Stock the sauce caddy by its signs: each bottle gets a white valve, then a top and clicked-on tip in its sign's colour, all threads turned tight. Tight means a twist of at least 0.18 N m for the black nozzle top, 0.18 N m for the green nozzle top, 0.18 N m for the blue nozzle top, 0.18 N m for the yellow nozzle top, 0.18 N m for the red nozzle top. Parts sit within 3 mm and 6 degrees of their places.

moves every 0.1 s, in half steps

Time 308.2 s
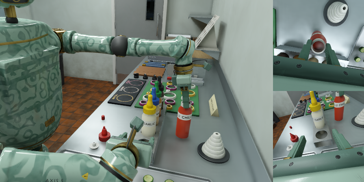C524 R506594376525531592597500474072e424557313 L553589426518598495474500403037e486544473

L480398487499496498500
L468396482499494498500
L458402474500494500500e492446493
L447408467500494500500e491448489
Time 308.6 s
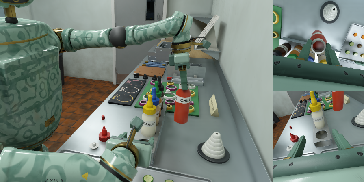C524 R506594376525531592597500474072e424557313 L547568422519598495477500403037e485534471

L441412462500492500500e488450484
L440416461500492500500e483448481
L438416462500494500500
L438416462500494500500
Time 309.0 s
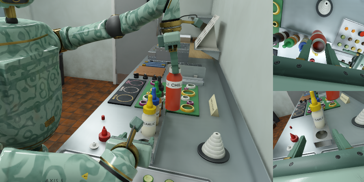C524 R506594376525531592597500474072e424557313 L535551414519598496482500402037e481523468

L437416460500492500500
L438416459500492500500
L440418461500492500500
L440436461500492500500
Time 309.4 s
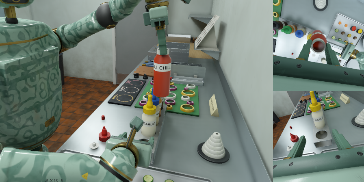C524 R506594376525531592597500474072e424557313 L523534405519598497488500401037e473512458

L441462462500492500500
L453510471500492500500
L469556483500492500500
L485590494
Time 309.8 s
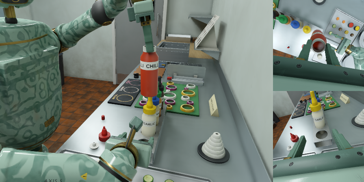C524 R506594375525531592596500474072e424557313 L513535399520598499494500400037e472511458

L496604501498496501500
L497604502498496501500
L497604502500496500500
L497602500501496502500
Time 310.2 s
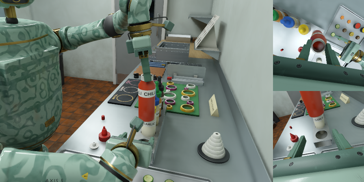C524 R506594376525531592596500474072e424557313 L512557399520598499497499400037e481525465

L497600500501496502500
L498580501e511544511
L497558502500498500500
L497526502
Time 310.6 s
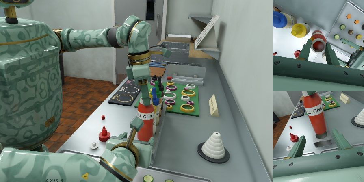C524 R506594376525531592596500474072e424557313 L513575398519598500499500400037e483535467

L497508502
hold
hold
L500498500
L500502500
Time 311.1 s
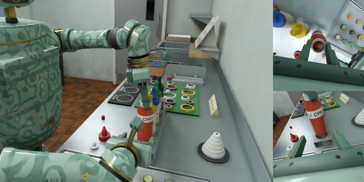C524 R506594376525531592596500474072e424557313 L513577399519598500499500400037e484536467

L498510501
L498516501
L498518501
L498516501
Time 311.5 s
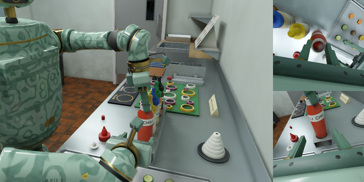C524 R506594376525531592596500474072e424557313 L513581399519598500499500400037e484538468

L498508501
hold
L497498500
hold
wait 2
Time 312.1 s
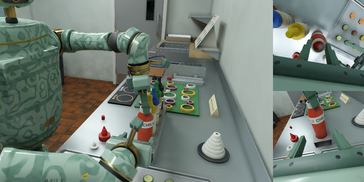C524 R506594376525531592596500474072e424557313 L513582399519598500499500400037e484539468

L498512501
L498528501
L498536501
L498532501
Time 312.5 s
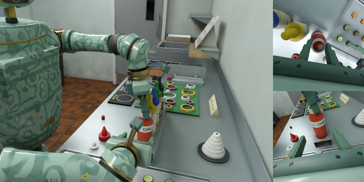C524 R506594376525531592596500474072e424557313 L513588399519598500499500400037e484543468

L498524501
L498516501
hold
L498500501
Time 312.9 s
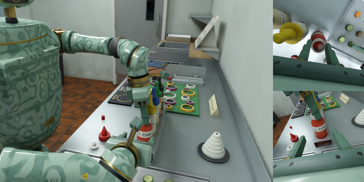C524 R506594376525531592596500474072e424557313 L513592399519598500499500400037e484545468

hold
hold
L498498501500500500519
hold
hold
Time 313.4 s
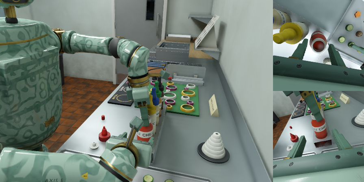C524 R506594376525531592596500474072e424557313 L513592399519598500499500400056e484545468

hold
L497486500
L497462500
L481460505498492501500
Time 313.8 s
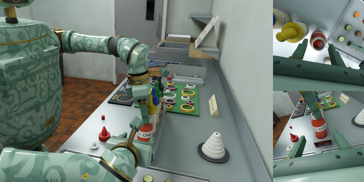C524 R506594376525531592596500474072e424557313 L512589399519598500499500400056e484543468

L453486514499478506500
L431512518500470507500
L422524520500466510500
L416530519499464511478
